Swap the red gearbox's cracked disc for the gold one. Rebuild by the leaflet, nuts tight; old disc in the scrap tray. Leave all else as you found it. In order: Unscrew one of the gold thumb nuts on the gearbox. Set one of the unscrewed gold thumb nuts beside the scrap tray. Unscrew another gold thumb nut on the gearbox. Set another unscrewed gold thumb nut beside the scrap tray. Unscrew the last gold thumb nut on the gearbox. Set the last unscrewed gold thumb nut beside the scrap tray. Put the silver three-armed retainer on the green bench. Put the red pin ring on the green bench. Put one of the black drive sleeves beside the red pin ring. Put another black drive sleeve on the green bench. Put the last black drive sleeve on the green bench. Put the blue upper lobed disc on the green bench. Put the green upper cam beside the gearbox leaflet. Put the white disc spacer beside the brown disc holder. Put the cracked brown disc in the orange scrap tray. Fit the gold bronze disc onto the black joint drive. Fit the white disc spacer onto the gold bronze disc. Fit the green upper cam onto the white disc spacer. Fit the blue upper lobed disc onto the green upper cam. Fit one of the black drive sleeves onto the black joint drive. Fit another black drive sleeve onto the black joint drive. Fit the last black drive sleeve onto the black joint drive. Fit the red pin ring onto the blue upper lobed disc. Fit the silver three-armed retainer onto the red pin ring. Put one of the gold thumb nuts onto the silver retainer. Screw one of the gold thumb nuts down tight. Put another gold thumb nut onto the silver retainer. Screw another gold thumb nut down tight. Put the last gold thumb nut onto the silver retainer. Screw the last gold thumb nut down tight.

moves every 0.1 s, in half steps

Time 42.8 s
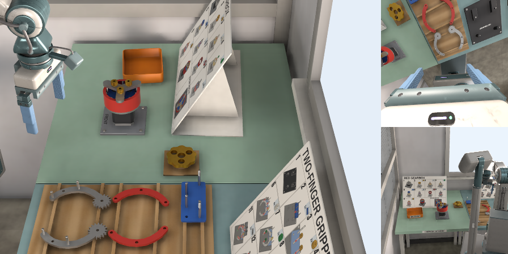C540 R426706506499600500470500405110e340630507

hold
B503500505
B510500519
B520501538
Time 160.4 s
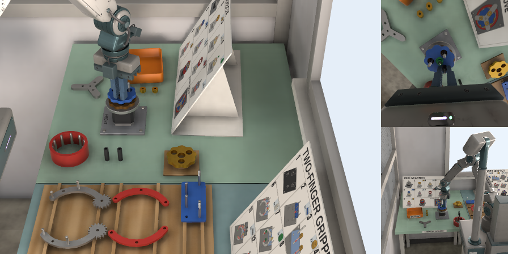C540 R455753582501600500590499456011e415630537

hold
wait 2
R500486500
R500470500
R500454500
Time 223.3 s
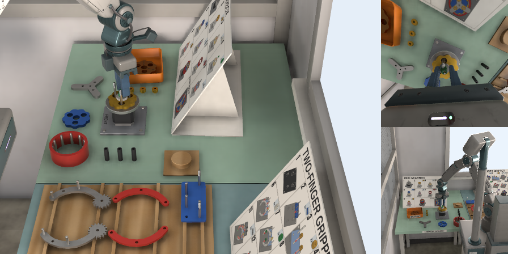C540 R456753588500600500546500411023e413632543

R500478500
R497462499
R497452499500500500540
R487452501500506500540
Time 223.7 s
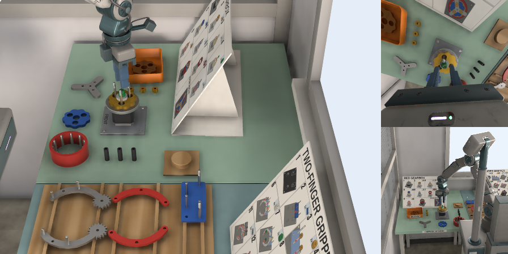C540 R456745588500600500546500411041e410628540

R470460500500512500540
R444478501500518500534
R420496503500524500500
R408520503501528502500
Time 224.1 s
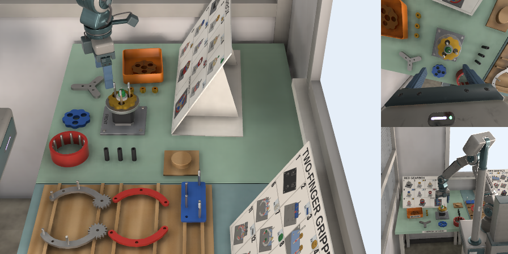C540 R442741588501600500532500405091e401623539

R410538502501530502500
R419556501500530500500
R428568503500528500500
R446576502501526502500
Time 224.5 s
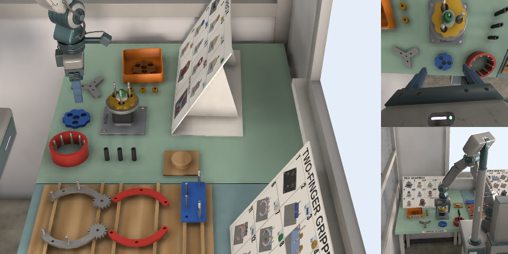C540 R425754589500600500511500401091e396623545

R466576500501524502500
R480562502500516500500
R491542500500508500500
R497520499500502500500
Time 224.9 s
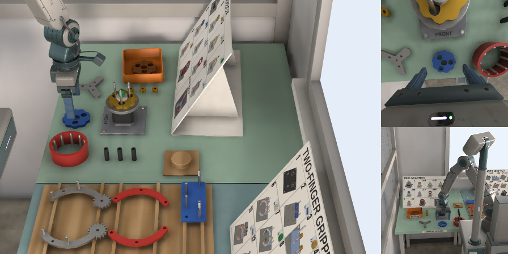C540 R422766589500600500500500400091e399629554

hold
hold
R500512500
R501524502
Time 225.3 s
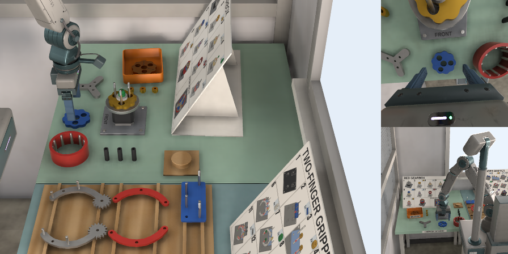C540 R422768589500600500500500400091e399630555

R501530502
R501528502
R499528498
R500528500
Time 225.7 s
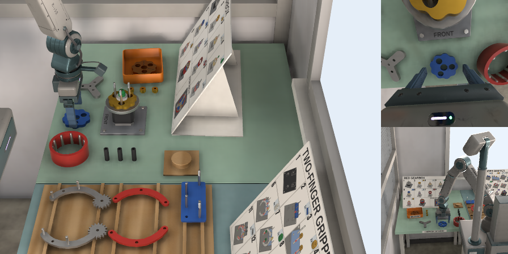C540 R422774589500600500500500400091e402634559

R500526500
R500520500
R500512500
hold
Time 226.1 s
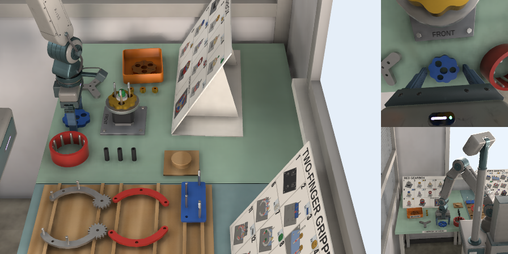C540 R422778589500600500500500400091e404637561

hold
R500500500500500500477
hold
hold
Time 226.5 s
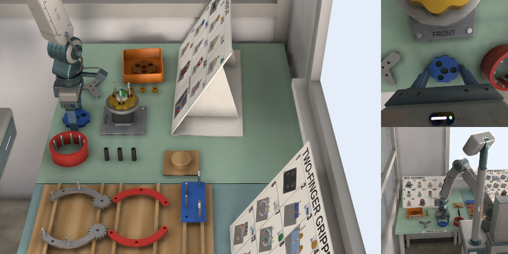C540 R422778589500600500500500400075e404637562

hold
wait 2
R499486498500500500490
R500466500
R504436498
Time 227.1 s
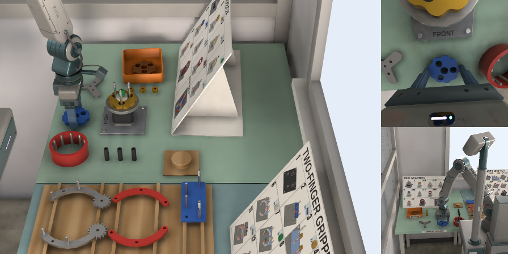C540 R422775589500600500500500400074e402635560

R508412498
R518398499
R529396498
R546402497
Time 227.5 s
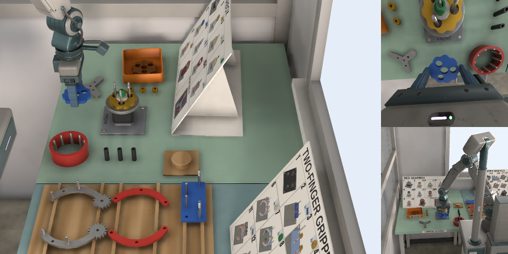C540 R426755589500600500500500400074e396624547

R563412498
R580432497
R593456495
R595488494500502500500
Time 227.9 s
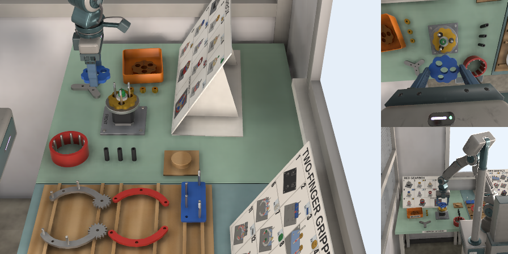C540 R442740588500600500500500400074e397621540

R586514494
R557528496
R527528499
R507516501
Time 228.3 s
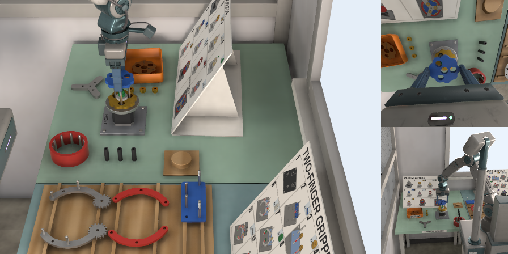C540 R455744588500600500499500400074e406627543

hold
hold
hold
R499502498
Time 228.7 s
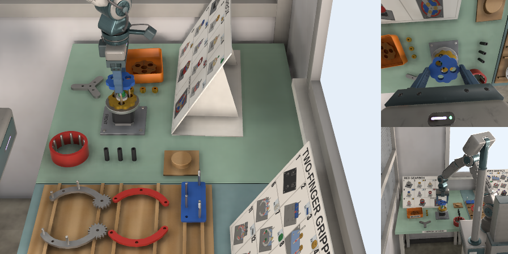C540 R455745588500600500500500400074e406627543

R499506498
R499508498
R500508500
R500508500
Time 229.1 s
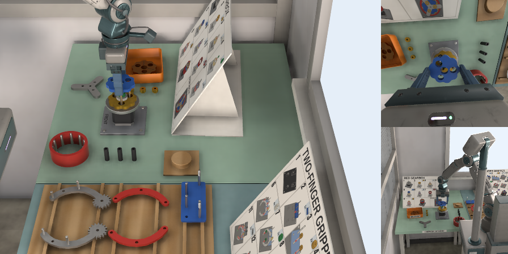C540 R455747588500600500500500400074e407628544

R500508500
R500508500
R500510500
R500510500
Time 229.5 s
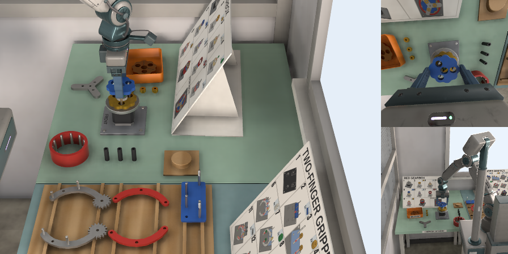C540 R455750588500600500500500400074e408629545

R499508498
R499508498
R500508500
R501508502
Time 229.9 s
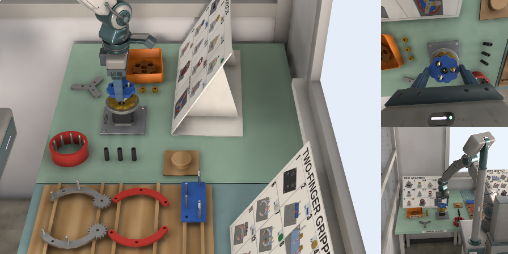C540 R455752588500600500500500400074e409630545

R501508502
R501506502
R498506501
R500504500
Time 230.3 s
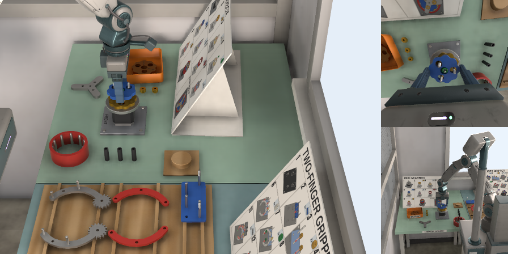C540 R455754588500600500500500400074e410631546

hold
R502498499
R501498502
R499498503
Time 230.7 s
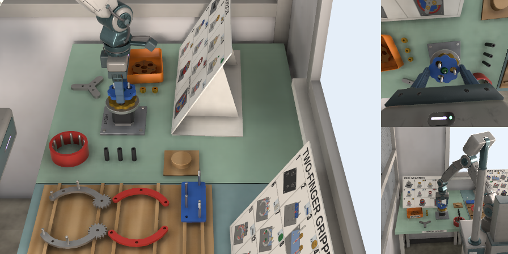C540 R455754588500600500500500400074e410631546

R496498502
R497498499
R496498497
R498500496
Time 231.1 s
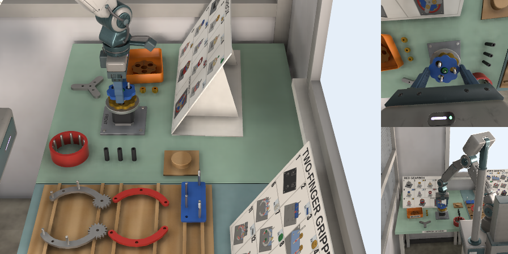C540 R455754588500600500500500400074e410631546

R500500496
R501498497
R502498499
hold
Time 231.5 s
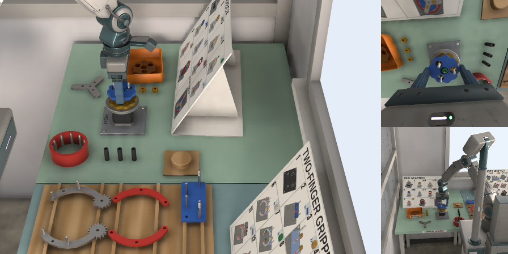C540 R455754588500600500500500400074e410631546

R500500500
R498502501
R498504501
R500506500
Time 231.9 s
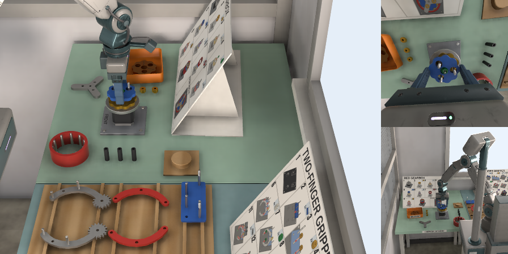C540 R455755588500600500500500400074e410631547

R500506500
hold
R500500500
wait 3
R500500500500500500516
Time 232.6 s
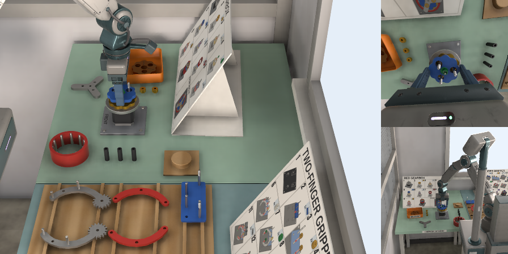C540 R455756588500600500500500400074e411632547

hold
hold
hold
R499492498
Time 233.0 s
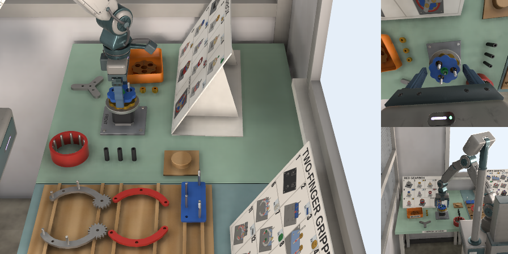C540 R455756588500600500500500400090e411632547

R499480498
R501460497
R502440495
R504428482
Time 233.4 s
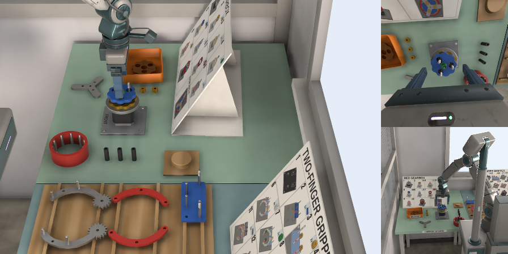C540 R455746587500600500500500400090e407628544

R506428465
R511448441500500500460
R519480421498500501460
R521514409498500501460
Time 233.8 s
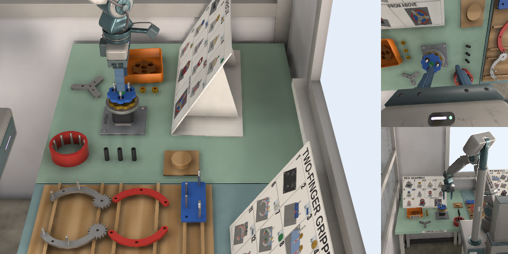C540 R458737573500600500500500400050e403622535

R522540408500500500468
R519556414
R519568421
R515576432
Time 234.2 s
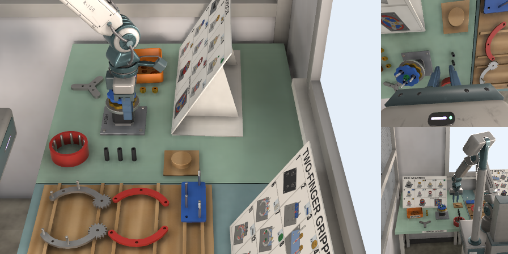C540 R463750556500600500500500400022e409624530

R511580446
R508570464
R504550482
R502528495
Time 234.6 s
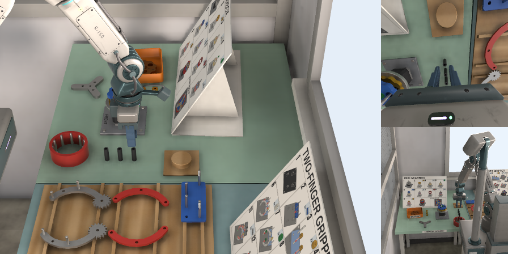C540 R464763549500600500500500400022e419630529

hold
R500502500
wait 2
R500508500
R500516500
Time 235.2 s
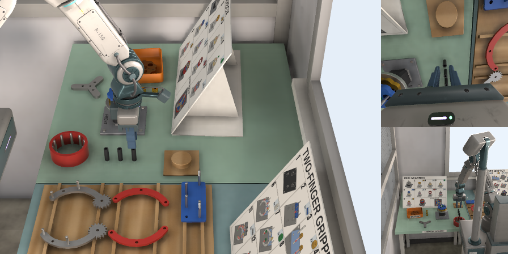C540 R464765549500600500500500400022e420631530

R500522500497498499500
R500522500
R500520500500500500500
R502516499
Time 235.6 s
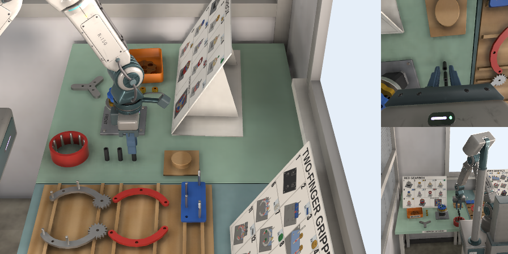C540 R464769549500600499500499400022e423634532

R502510499
hold
hold
R499498498500500500486
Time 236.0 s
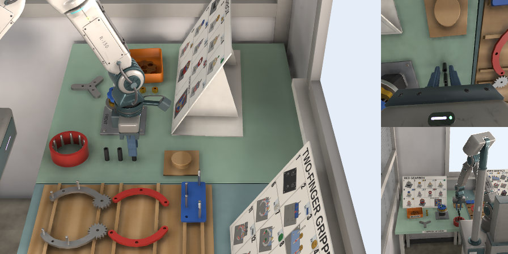C540 R464771549500600500500500400022e423635532

hold
hold
R500500500
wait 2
R500488500
